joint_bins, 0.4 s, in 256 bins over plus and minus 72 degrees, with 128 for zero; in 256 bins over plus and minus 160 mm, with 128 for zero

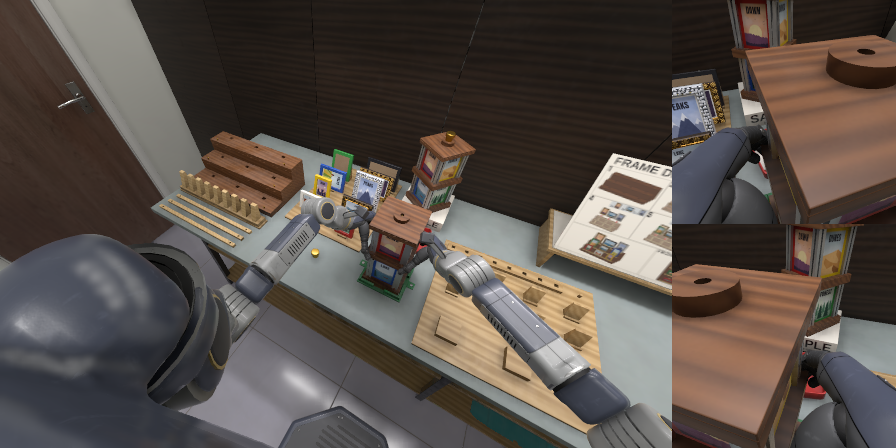R joints 18 50 -83 69 33 -34 73, 584 76 157, 0 58 -81, 100 1 0, 96, tips 15 -21 118, 20 115 118, 3 114 120, -13 113 118, -29 110 98. L joints 46 31 -51 74 56 -55 5, 583 173 154, -1 -57 -82, -100 1 0, 96, tips 15 20 118, 21 -116 117, 4 -115 120, -12 -113 118, -28 -109 99. Torso joints 720. Base. Head 30 48. Camera 103 40 779, 57 33 -75, 50 -87 0

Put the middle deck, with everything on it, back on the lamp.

127 125 127 123 126 133 128 255 128 128 128 128 128 128 128 128 128 128 128 128 128 128 128 127 126 128 124 129 132 123 254 128 128 128 128 128 128 128 128 128 128 128 128 128 128 128 128 128 128 128 128 128
